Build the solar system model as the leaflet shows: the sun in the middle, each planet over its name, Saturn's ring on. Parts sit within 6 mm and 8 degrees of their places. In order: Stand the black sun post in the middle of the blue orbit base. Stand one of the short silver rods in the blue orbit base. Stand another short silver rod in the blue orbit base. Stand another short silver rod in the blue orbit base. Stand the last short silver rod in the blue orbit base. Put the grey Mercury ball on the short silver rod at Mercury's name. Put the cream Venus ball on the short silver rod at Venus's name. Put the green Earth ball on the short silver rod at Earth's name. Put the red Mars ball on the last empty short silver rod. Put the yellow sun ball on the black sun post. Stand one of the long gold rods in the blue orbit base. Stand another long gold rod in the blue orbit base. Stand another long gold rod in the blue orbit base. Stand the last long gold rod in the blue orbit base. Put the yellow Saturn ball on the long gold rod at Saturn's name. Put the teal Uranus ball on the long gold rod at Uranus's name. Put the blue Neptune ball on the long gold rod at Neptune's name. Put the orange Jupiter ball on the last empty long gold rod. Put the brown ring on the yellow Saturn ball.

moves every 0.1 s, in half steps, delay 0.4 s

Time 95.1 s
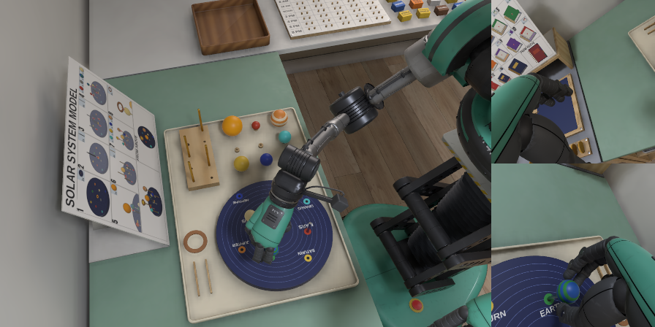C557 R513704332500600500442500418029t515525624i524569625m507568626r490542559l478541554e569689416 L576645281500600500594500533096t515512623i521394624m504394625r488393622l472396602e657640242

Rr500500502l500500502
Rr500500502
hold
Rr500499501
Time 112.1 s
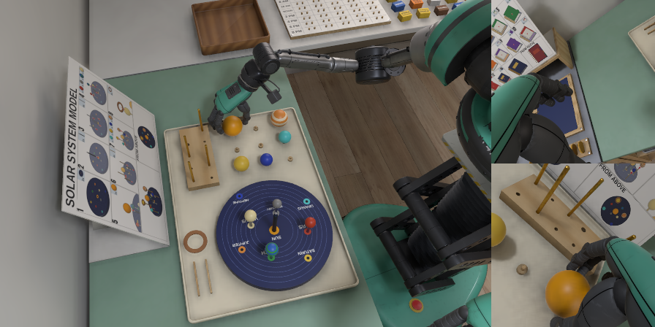C557 R490714426501600501406501467057t516508625i523580625m506581626r490540566l479539559e589691457 L576645281500600500594500533096t515512623i521394624m504394625r488393622l472396602e657640242

R501486502t500507500i500497500m500497499r500500497l500500498
R502476499m500498499
R502468499t500508499i500496499m500496499r500500497l501500497
R504460488t500508499r500500497
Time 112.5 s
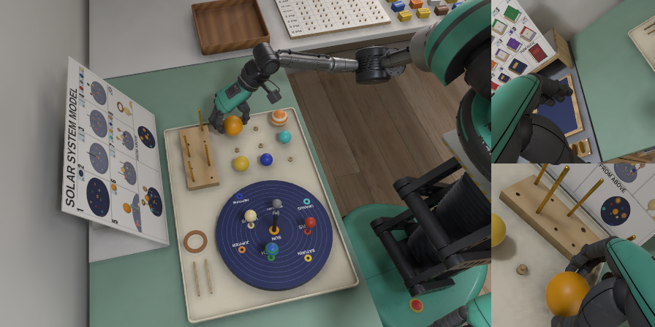C557 R490714426501600501406501467053t515509625i524577625m506577626r490540566l479539559e589691457 L576645281500600500594500533096t515512623i521394624m504394625r488393622l472396602e657640242

R510450470500498500500r500500497l501501498
R517444447500494500500r500500497l500500498e476496484
R523438427502490499500
R529440409501486497500r500501497l500500498
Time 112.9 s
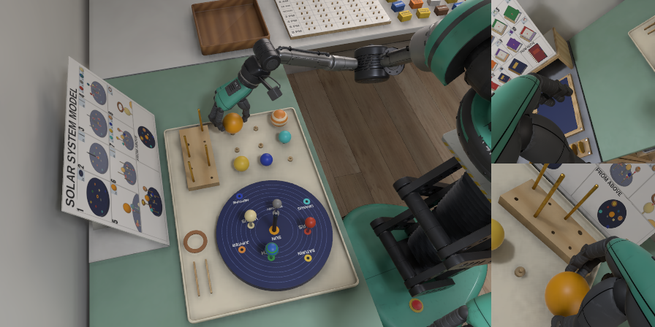C557 R491710426501600501406501467052t515510625i524576626m506577626r490540563l479539557e588690458 L576645281500600500594500533096t515512623i521394624m504394625r488393622l472396602e657640242

R533442402501486497500
R534446399501484497500
R533448397500482500500t501508500i499496500r499501499l500501499
R534452395500482500500
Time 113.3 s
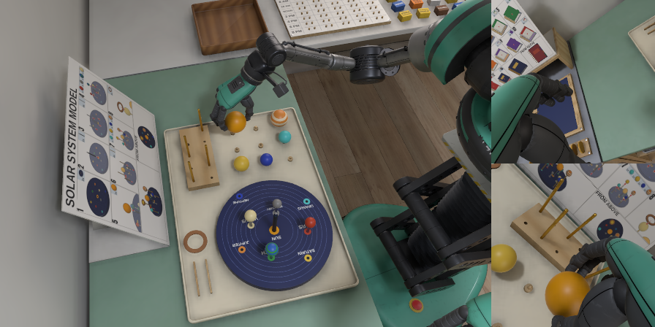C557 R493699417501600501407501464051t515510624i524576625m506577625r490540560l479539555e584689456 L576645281500600500594500533096t515512623i521394624m504394625r488393622l472396602e657640242

R536454395501482497500
R536456395501482497500
R535458394499482498500
R535460394500482500500
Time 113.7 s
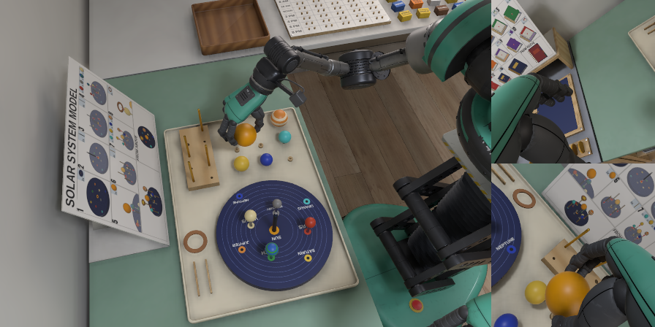C557 R500688397501600502411502454051t515511624i524576625m506577625r490541558l479540553e575687449 L576645281500600500594500533096t515512623i521394624m504394625r488393622l472396602e657640242

R535460394500484500500
R534466399502486499500
R530472411501490497500
R524480429499492498500
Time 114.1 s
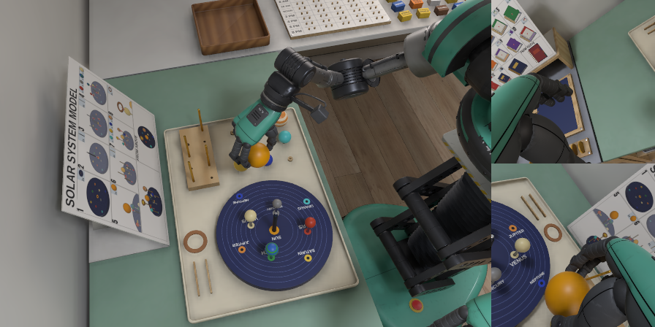C557 R507680375502600503418504443051t515511625i524576625m506577625r490542558l479540552e567685437 L576645281500600500594500533096t515512623i521394624m504394625r488393622l472396602e657640242

R518490449
R510496470
R504498488
hold
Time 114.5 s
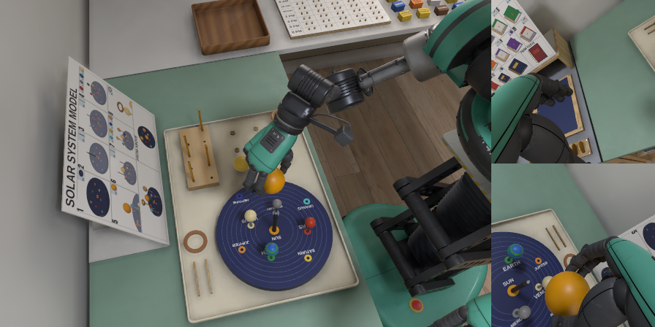C557 R513673355502600505424505436051t515511625i524576625m506577625r490542558l479540552e560680423 L576645280500600500594500533096t515512623i521394624m504394625r488393622l472396602e657640242

hold
hold
hold
R501498502500498500500
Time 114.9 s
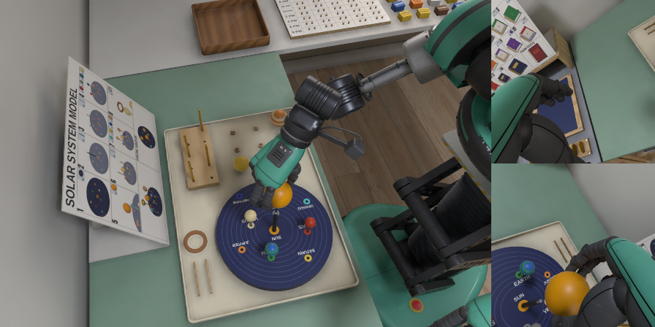C557 R515672348503600504425505434051t515511625i524576625m506577625r490542558l479540552e559679418 L576645281500600500594500533096t515512623i521394624m504394625r488393622l472396602e657640242

hold
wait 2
R498510501
R498522501
R500534500t499508499l500501500
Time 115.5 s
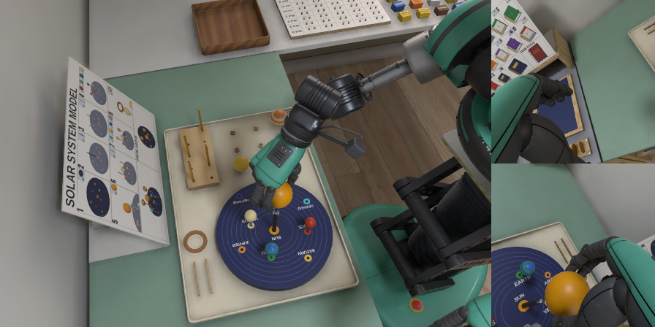C557 R516672348503600504425505434051t515511625i524576625m506577625r490542558l479540552e559679418 L576645281500600500594500533096t515512623i521394624m504394625r488393622l472396602e657640242

R500540500
R501542502
R501540502
R502534499
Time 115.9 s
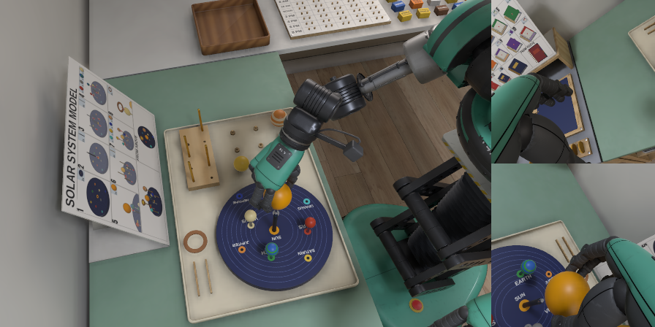C557 R515674348503600504425505434051t515511625i524576625m506577625r490542558l479540552e560680419 L576645281500600500594500533096t515512623i521394624m504394625r488393622l472396602e657640242

R500526500
R500518500
R500512500t501507500
R500508500
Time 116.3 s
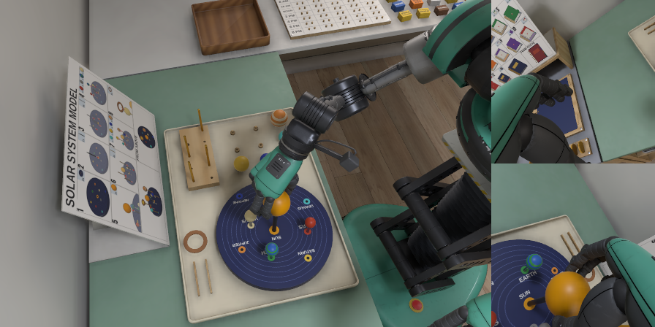C557 R515683348503600504425505434051t514511624i524576625m506577625r490542558l478541552e563684421 L576645281500600500594500533096t515512623i521394624m504394625r488393622l472396602e657640242

R501506502
R501504502
hold
hold
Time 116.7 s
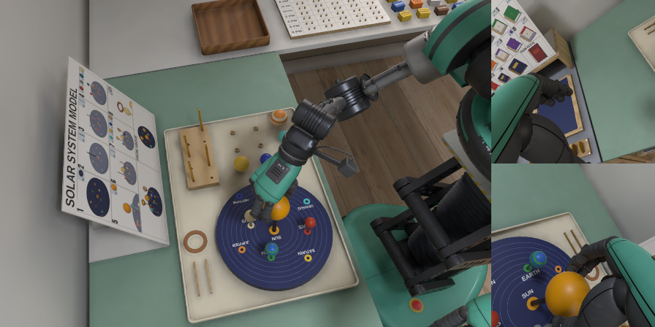C557 R515686348503600504425505434051t514510624i523576625m506577625r490542558l478541552e565686423 L576645281500600500594500533096t515512623i521394624m504394625r488393622l472396602e657640242

R500506500
R502510499
R502510499
Rt501506500i500497500
R500500500t500502500i500499500m500499500
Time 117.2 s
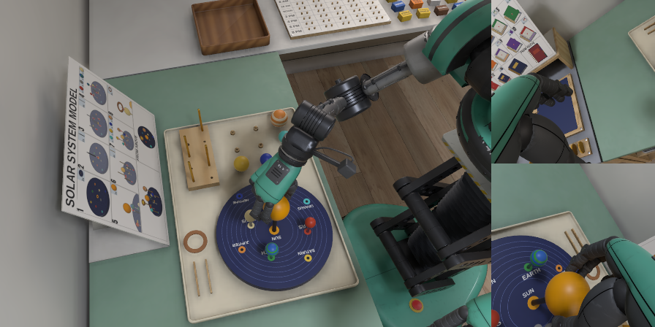C557 R515687348503600504425505434051t515510624i523576625m506577625r490542558l478541552e566686423 L576645281500600500594500533096t515512623i521394624m504394625r488393622l472396602e657640242

Rt500499500i500501500m500501500
Rt500499500m500502500
Rt500498500i500502500m500502500
Rt500498500i500503500m500503500
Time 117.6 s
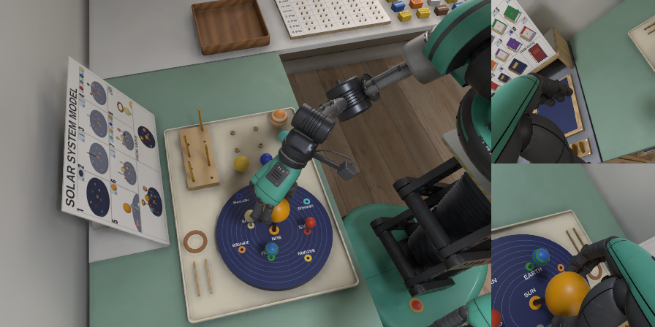C557 R515689348503600504425505434052t515510624i524576625m506577625r490542558l478541552e566687423 L576645281500600500594500533096t515512623i521394624m504394625r488393622l472396602e657640242

Rt500495500i500507500m500507500r500500501l500499501
Rt500495500i500510500m500509500r500500503
Rt500498500r500499504l501498503
Rl501498503
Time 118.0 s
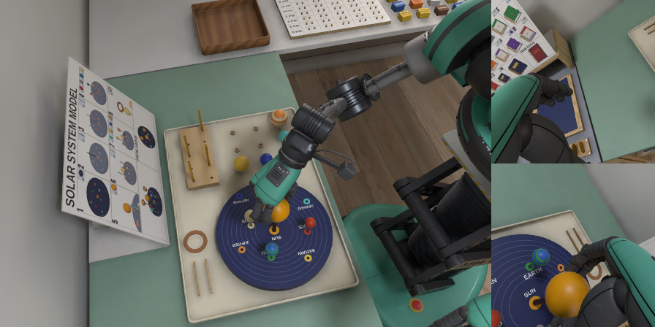C557 R515689348503600504425505434055t515509624i524578625m506579626r490542558l478541552e566687423 L576645281500600500594500533096t515512623i521394624m504394625r488393622l472396602e657640242

Rl501498503
Rr500500502l501499502
Rr500500502
Rr500500502l500500502
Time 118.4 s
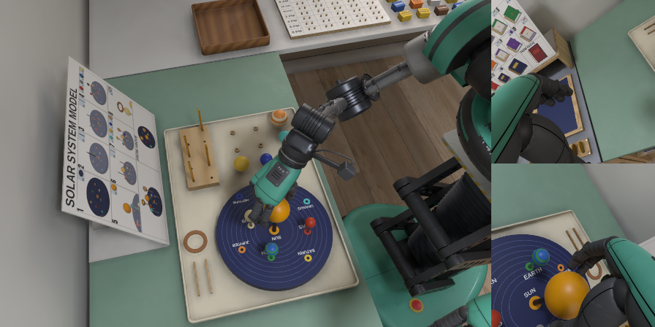C557 R515689348503600504425505434068t515504624i524587626m506587626r490542560l478540554e566687423 L576645281500600500594500533096t515512623i521394624m504394625r488393622l472396602e657640242

Rr500500502
Rr500500502
R500494500l500501501
R500484500
R500472500r500499501
R500462500
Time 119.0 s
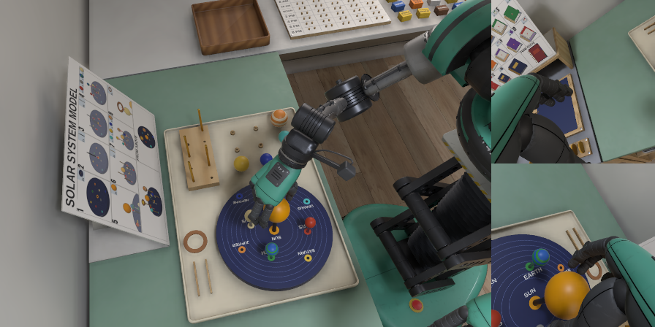C557 R515689348503600504425505434069t514505624i524588625m506588625r490541564l479538558e566687423 L576645281500600500594500533096t515512623i521394624m504394625r488393622l472396602e657640242

R501462502
R500468500
R500480500
hold
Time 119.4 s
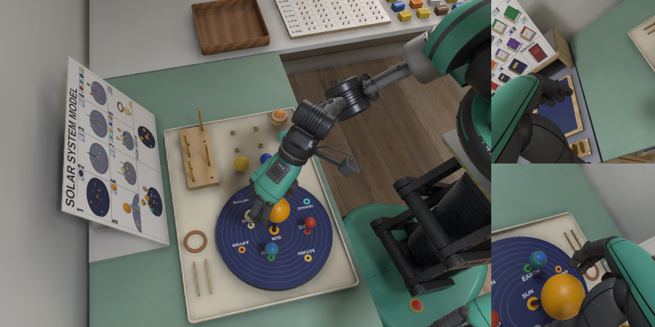C557 R515685348503600504425505434069t514505624i524588625m506588625r490540566l478539559e565686423 L576645281500600500594500533096t515512623i521394624m504394625r488393622l472396602e657640242

hold
hold
Ri500501500m500499500
Rt501496500i498505500m499488496
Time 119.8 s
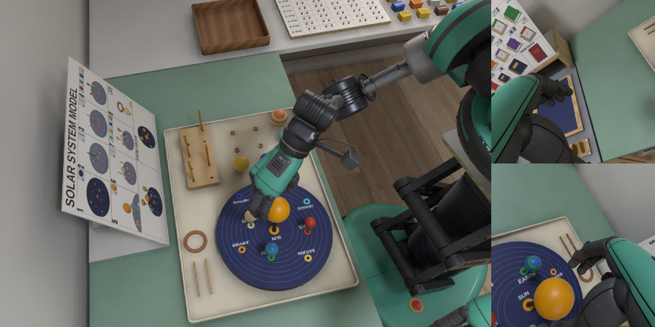C557 R515680348503600504425505434069t514505624i524588625m506588625r490540566l478539559e563683421 L576645281500600500594500533096t515512623i521394624m504394625r488393622l472396602e657640242

Rt501490500i495512500m498466480
Rt501486499i494513499m499460462
Rt500487499i493511498m501470459
Ri496506498
hold
Rm500499494
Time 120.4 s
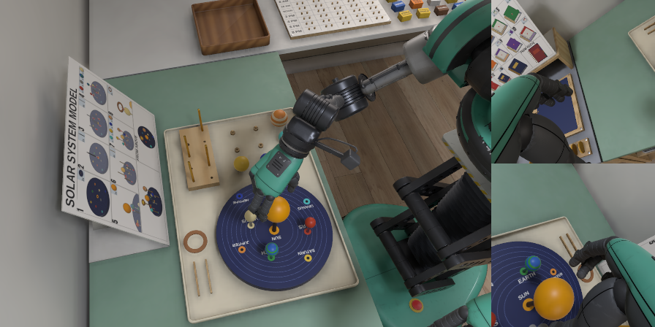C557 R515680348503600504425505434068t515501624i522594626m505573620r490540566l478539559e563683421 L576645281500600500594500533096t515512623i521394624m504394625r488393622l472396602e657640242

Rm500500495
hold
hold
hold
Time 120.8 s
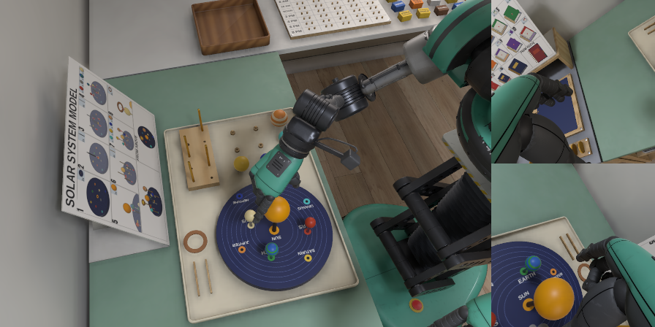C557 R515680348503600504425505434071t515488623i515605624m506543579r490540566l478539559e563683421 L576645281500600500594500533096t515512623i521394624m504394625r488393622l472396602e657640242

R496496505t500509502i500490502
R491494508t500514502i500484502
R484494512500502500500t500516501i500483501
R479498515t500511500i500488500
R472498520498504501500t500509500i500488500
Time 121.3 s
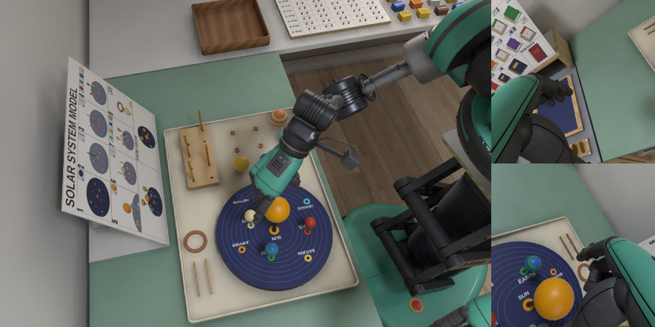C557 R515680348503600504425505434072t515488623i515606624m506543575r490540566l478539559e563683421 L576645281500600500594500533096t515512623i521394624m504394625r488393622l472396602e657640242

R467500523498504501500t500511500i500487500
R461502529498504501500t500512500i500488500
R458502531500506500500t500510500i500488500
R453504534500506500500t500509500i500488500
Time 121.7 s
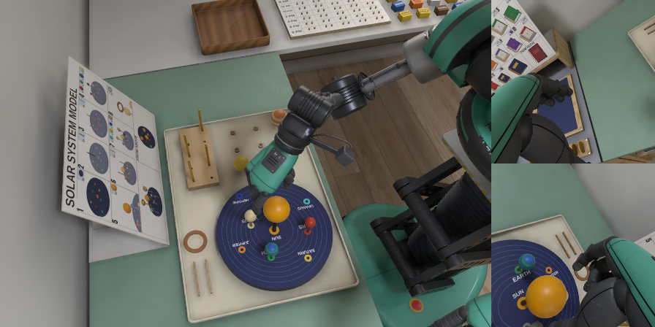C557 R513679350503600504425505434046t515504625i516587625m506543575r490540566l478539559e562682422 L576645281500600500594500533096t515512623i521394624m504394625r488393622l472396602e657640242

R451504535499508503500t500509500i500490500
R452508537499508503500t500510500i500495500
R452506537498508501500t500502500
R451508535498508501500t500510497i501488496m500500499r500500499l501500499
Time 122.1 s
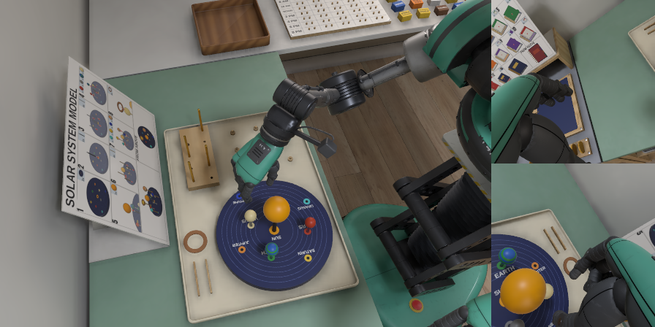C557 R505680355503600503423504437027t515517625i516573625m506543574r490540566l478539559e561681424 L576645281500600500594500533096t515512623i521394624m504394625r488393622l472396602e657640242

R449508536498508501500t500503500i500498500m500501500r500501500l501500500
R451508535499510503500t500507499i500495499
R451508535499510503500t502518494i503486494m500500498r500501498l500501499
R452508537499508503500t500499500i500502500m500500501r500499500l500500501
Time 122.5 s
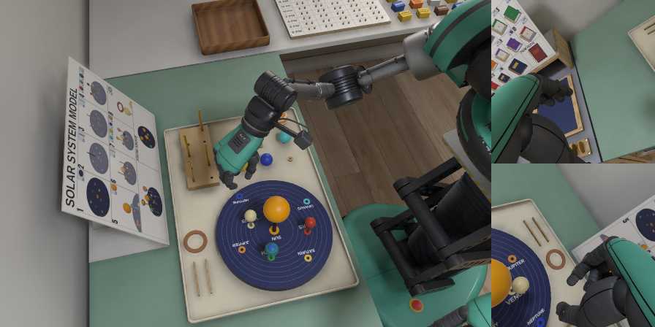C557 R496681363502600503420503441012t515526625i516564626m506543574r490540566l478539559e560680427 L576645281500600500594500533096t515512623i521394624m504394625r487393622l472396602e657640242

R450510538498508501500t499496501i498508502m500500501r500499500l500500501
R451512535498508501500t499492503m500500501
R453512534498508501500
R456512532499506503500
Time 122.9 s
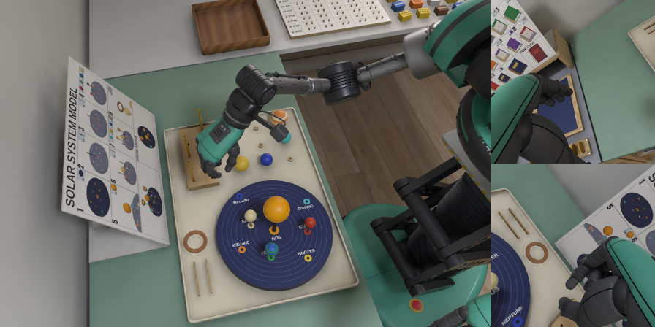C557 R486683370502600502416502446000t516535623i517555623m506544574r490541566l479539559e559678429 L576645281500600500594500533096t515512623i521394624m504394625r488393622l472396602e657640242

R460512530499506503500
R465514526
R469512522500504500500
R476512517
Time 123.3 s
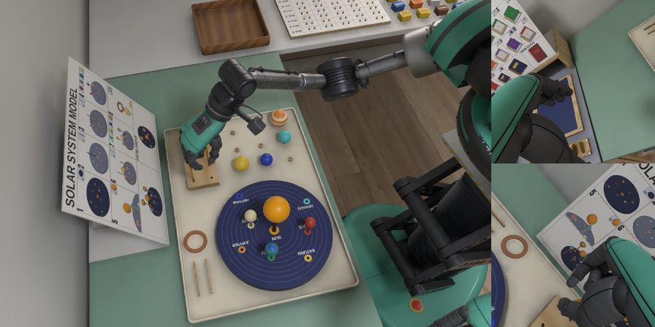C557 R476685377502600500413502450007t515531624i515562625m506544575r490540566l479539560e558676430 L576645281500600500594500533096t515512623i521394624m504394625r488393622l472396602e657640242

R482512513501502502500
R489512509
R494510506
hold
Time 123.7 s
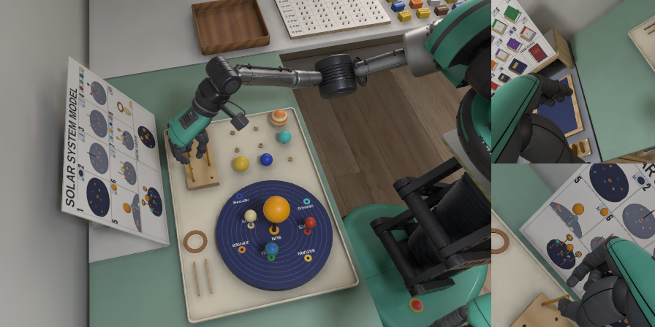C557 R468688382501600500412501453007t515531625i515562625m506544574r490540566l479539560e557674430 L576645281500600500594500533096t515512623i521394624m504394625r488393622l472396602e657640242

R498502501
hold
hold
hold
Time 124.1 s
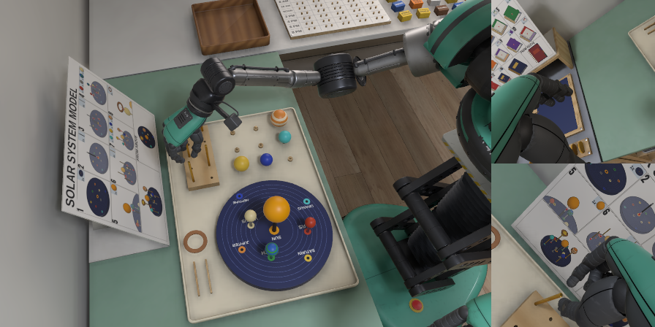C557 R466690384501600501411501454007t515531625i515562625m506544574r490540566l479539560e556673430 L576645281500600500594500533096t515512623i521394624m504394625r488393622l472396602e657640242

R501510502
R501522502
R501532502
R501532502t500504500i500498500
R501530502t500506500i500496500
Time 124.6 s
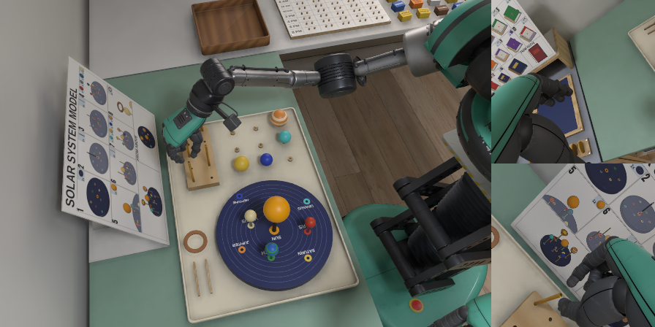C557 R465691384500600501411501454007t515531625i515562625m506544574r490540566l479539560e556673430 L576645281500600500594500533096t515512623i521394624m504394625r488393622l472396602e657640242

R500526500
Rt500505500i501496500
R502504499t500505500i501496500
Rt500505500i501496500
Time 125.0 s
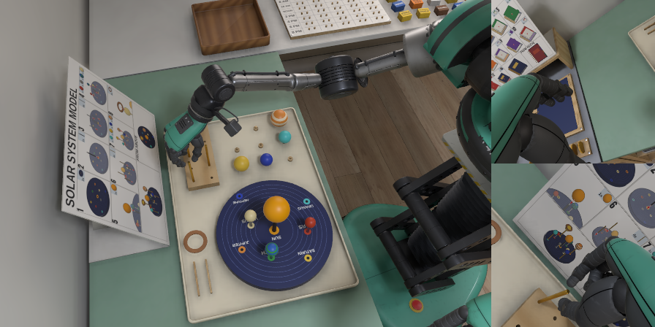C557 R465696385501600501411501454007t515532625i515562625m506544574r490540566l479539560e558675430 L576645281500600500594500533096t515512623i521394624m504394625r488393622l472396602e657640242

Rt500502500i500498500
Rt500504498i500496498m500500499r500501499l500500499
Rm500500497r500501498l500500497
Rt501507498i501494498r500500497
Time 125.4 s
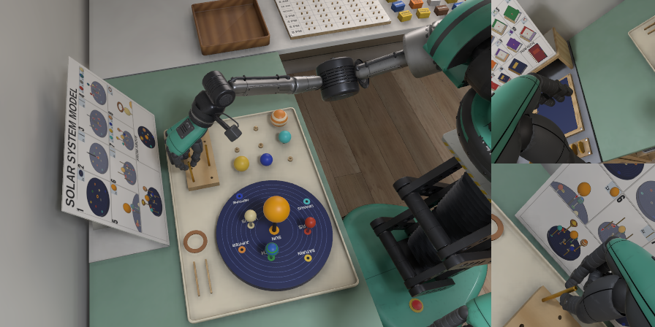C557 R465699385501600501411501454000t515538625i516557625m506544574r490540566l479539560e559676431 L576645281500600500594500533096t515512623i521394624m504394625r488393622l472396602e657640242

R500492500m500500497r500500497
R501478502m500500497l501501498
R501464502m500500497r500501498
R501456502
